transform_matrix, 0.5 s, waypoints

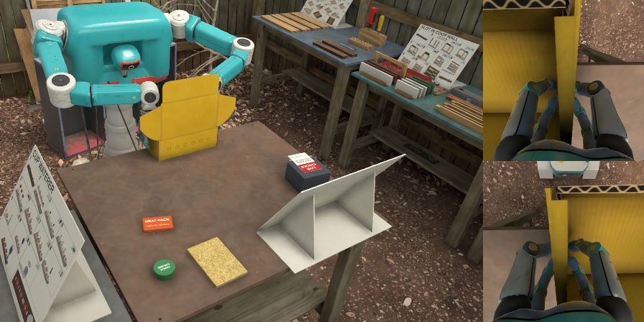R 466 -41 793, 0 1 -100, 70 71 1, 23, tips 0 -19 123, 19 0 123, 0 18 123, -18 0 123. L 468 205 790, 0 0 -100, -71 70 0, 23, tips 0 19 123, 18 0 123, 0 -18 123, -22 0 123. Base. Camera 1822 -606 1706, -67 50 -55, 54 84 9
right matrix: -0.712 0.702 -0.002 0.466 0.702 0.712 0.011 -0.041 0.009 0.007 -1.000 0.793; gripper: 0.023; thumb: 0.000 -0.019 0.123; index: 0.019 0.000 0.123; middle: 0.000 0.018 0.123; ring: -0.018 0.000 0.123
left matrix: -0.701 -0.713 -0.001 0.468 -0.713 0.701 -0.003 0.205 0.003 -0.002 -1.000 0.790; gripper: 0.023; thumb: 0.000 0.019 0.123; index: 0.018 0.000 0.123; middle: 0.000 -0.018 0.123; ring: -0.022 0.000 0.123
base: 0.000 0.000 0.000

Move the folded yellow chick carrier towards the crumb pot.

right matrix: -0.712 0.702 -0.002 0.466 0.702 0.712 0.012 -0.041 0.010 0.007 -1.000 0.793; gripper: 0.015; index: 0.010 0.000 0.123; middle: 0.000 0.011 0.123; ring: -0.017 0.000 0.123
left gripper: 0.013; thumb: 0.000 0.017 0.124; index: 0.008 0.000 0.123; middle: 0.000 -0.010 0.123; ring: -0.023 0.000 0.123
base: 0.000 0.000 -0.001
